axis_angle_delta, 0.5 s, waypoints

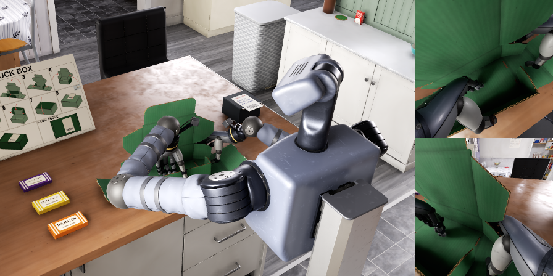R 599 -68 976, -2 59 -81, 100 4 0, 61, tips -9 16 112, 22 95 124, 5 90 125, -12 92 122, -28 94 108. L 540 64 985, -45 -16 -88, -89 5 44, 79, tips 20 -12 124, 21 -104 125, 5 -107 125, -14 -111 120, -28 -104 102. Base. Camera -670 804 2129, 67 -47 -57, -54 -84 6

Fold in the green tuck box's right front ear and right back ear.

right position: -0.3 -6.9 4.5; rotation: 0.90 0.36 0.24 0.6; gripper: 5.7; thumb: 0.0 0.1 0.0; index: -0.1 -0.5 0.0; middle: 0.0 -0.2 0.0; ring: 0.0 0.0 0.0; little: 0.0 0.1 -0.1
left position: -0.2 0.0 -1.1; rotation: -0.19 0.98 -0.06 3.1; gripper: 7.8; thumb: 0.1 -0.5 0.1; index: 0.0 -0.2 0.0; middle: -0.1 -0.7 -0.1; ring: 0.0 -0.3 -0.1; little: 0.0 0.0 0.0
base: 0.0 0.0 0.0
